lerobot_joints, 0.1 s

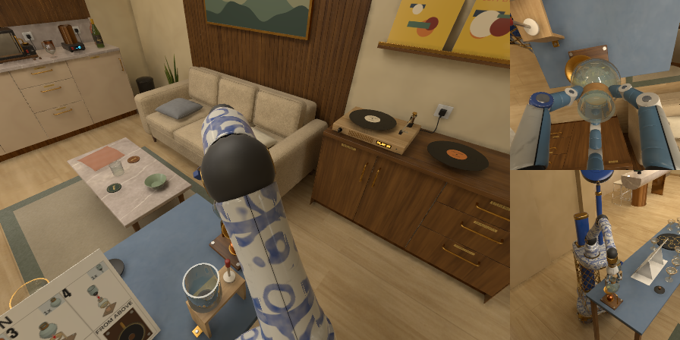R joints -14 31 -28 84 16 69 -1, 564 -35 1084, 0 1 -100, 97 -26 -1, 41, tips 0 -28 146, 26 16 146, -23 14 146. Torso joints 585. Base. Camera 19 116 1621, 71 -32 -62, -41 -91 0
{"j1.pos": -14.4, "j2.pos": 30.9, "j3.pos": -27.6, "j4.pos": 83.6, "j5.pos": 15.6, "j6.pos": 69.4, "j7.pos": -0.5, "grip.pos": 29, "thumb_x.pos": 0.0, "thumb_y.pos": -27.6, "thumb_z.pos": 146.4, "index_x.pos": 25.9, "index_y.pos": 15.8, "index_z.pos": 146.4, "middle_x.pos": -23.5, "middle_y.pos": 14.4, "middle_z.pos": 146.0, "t1.pos": 585.2, "forward.pos": 0.0, "left.pos": 0.0, "turn_left.pos": 0.0}

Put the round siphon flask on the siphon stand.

{"j1.pos": -15.2, "j2.pos": 28.0, "j3.pos": -27.9, "j4.pos": 89.2, "j5.pos": 14.7, "j6.pos": 66.6, "j7.pos": -1.1, "grip.pos": 18, "thumb_x.pos": 0.0, "thumb_y.pos": -5.2, "thumb_z.pos": 136.7, "index_x.pos": -1.9, "index_y.pos": -1.4, "index_z.pos": 131.8, "middle_x.pos": 2.6, "middle_y.pos": -0.9, "middle_z.pos": 131.5, "t1.pos": 585.3, "forward.pos": 0.3, "left.pos": -0.1, "turn_left.pos": 0.0}
